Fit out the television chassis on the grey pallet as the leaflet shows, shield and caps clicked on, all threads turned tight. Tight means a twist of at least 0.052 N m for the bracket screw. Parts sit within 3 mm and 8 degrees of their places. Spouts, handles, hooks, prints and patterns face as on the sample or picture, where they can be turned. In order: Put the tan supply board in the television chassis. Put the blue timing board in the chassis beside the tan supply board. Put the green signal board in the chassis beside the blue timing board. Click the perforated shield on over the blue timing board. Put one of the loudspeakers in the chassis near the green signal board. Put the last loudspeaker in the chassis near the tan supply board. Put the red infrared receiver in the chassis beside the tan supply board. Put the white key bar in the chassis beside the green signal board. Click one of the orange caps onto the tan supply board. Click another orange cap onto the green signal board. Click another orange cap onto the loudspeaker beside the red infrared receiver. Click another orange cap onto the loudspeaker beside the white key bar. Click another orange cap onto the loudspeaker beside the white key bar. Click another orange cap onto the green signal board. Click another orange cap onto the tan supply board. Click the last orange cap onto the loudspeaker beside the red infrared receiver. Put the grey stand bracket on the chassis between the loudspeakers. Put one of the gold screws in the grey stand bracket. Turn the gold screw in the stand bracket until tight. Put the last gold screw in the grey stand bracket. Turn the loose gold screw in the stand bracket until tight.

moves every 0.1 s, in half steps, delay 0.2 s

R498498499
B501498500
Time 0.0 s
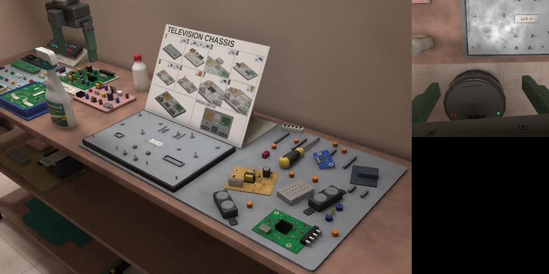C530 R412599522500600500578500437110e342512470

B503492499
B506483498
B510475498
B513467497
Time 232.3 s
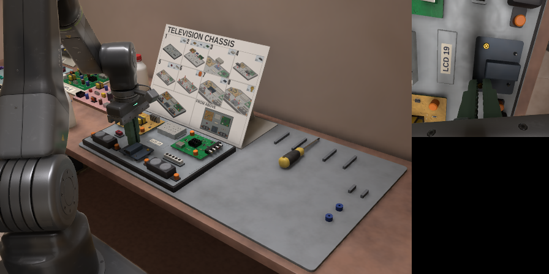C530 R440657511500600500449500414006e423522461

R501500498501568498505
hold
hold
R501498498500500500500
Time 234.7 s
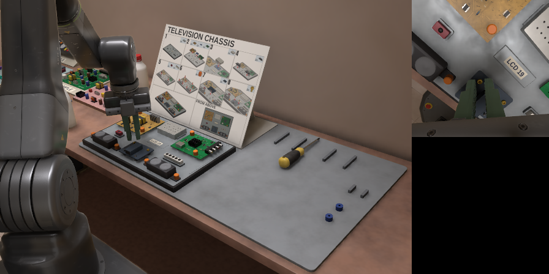C530 R440654511500600500597500522011e423521458

R501506498500434500500
R501500498500476500500
hold
hold
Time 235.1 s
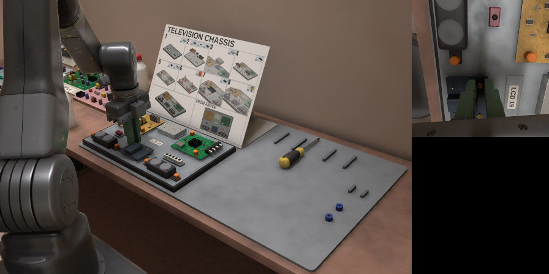C530 R440657511500600499561500579011e423522460

hold
R501500498502502501489
hold
R501498496500500500500
hold
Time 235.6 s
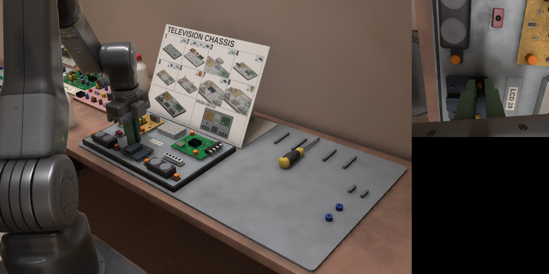C530 R440657511500600500557500582011e423522460

hold
hold
R499498497500508500500
R499498497500548500500
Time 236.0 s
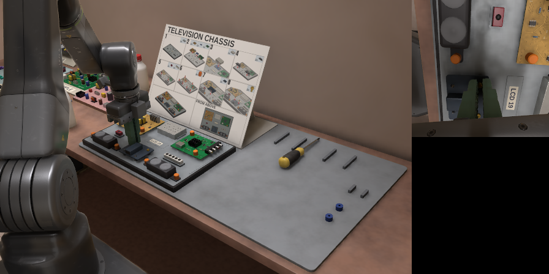C530 R441657511500600500557500582006e423522460

R499498497500592500500
R500498500500610500500
R500498500500614500500
R500498500502614501500
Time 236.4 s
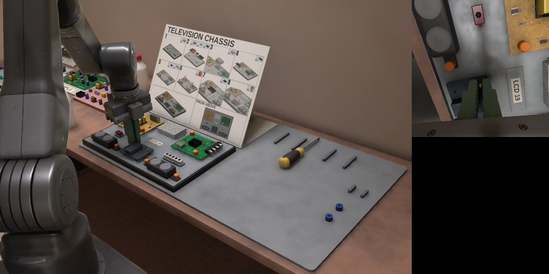C530 R440657511500600500583500556006e423522460

R500498500502614501500
R500498500500614500500
R503498499500614500500
R503498499503616499500
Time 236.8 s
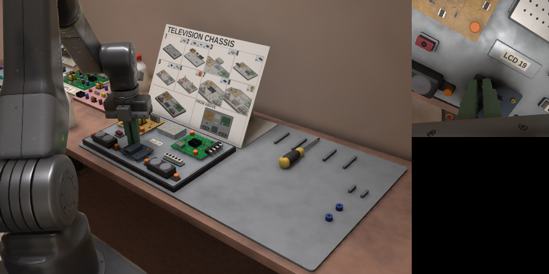C530 R440657510500600500596500473006e423522460

R503498499501614498500
R503498499500614500500
R503498499500614500500
R503498499501614498500
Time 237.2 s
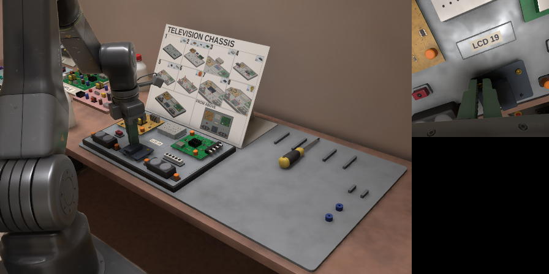C530 R440657511500600500551500414006e423522460

R503498497501614498500
R503498497501614498500
R503498497501614498500
R503498497500614500500
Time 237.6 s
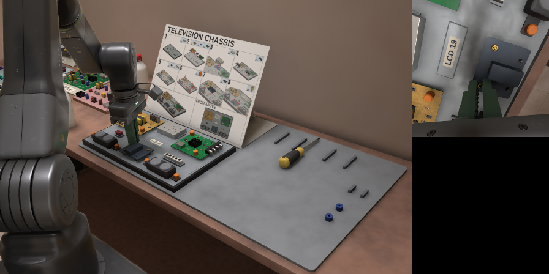C530 R440657511499600500457500410006e423522460

R501498496500608500510
R501498496498566499505
R501498496498522499500
hold
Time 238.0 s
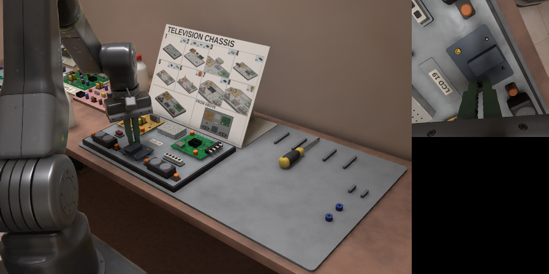C530 R440657511500600500404500473006e423522460

R501498496
hold
R501496498500492500500
R501484498502450501500
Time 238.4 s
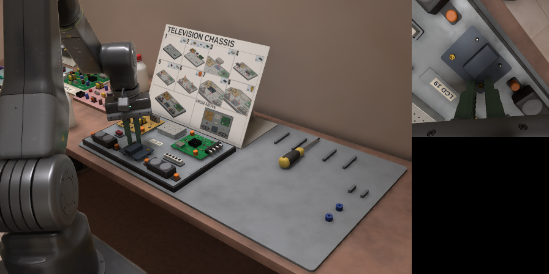C530 R440657511500600500401500483011e423522460

R501474498502408501500
R499480497500388500500
R499492497500384500500
R501498498500384500500
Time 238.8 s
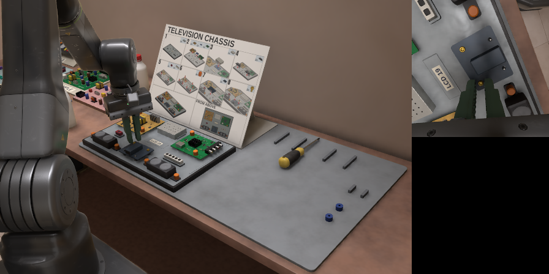C530 R441654511500600500414500449011e423521458

R501498498500384500500
R501498498500384500500
R501498498500386500500
R501498498500386500500
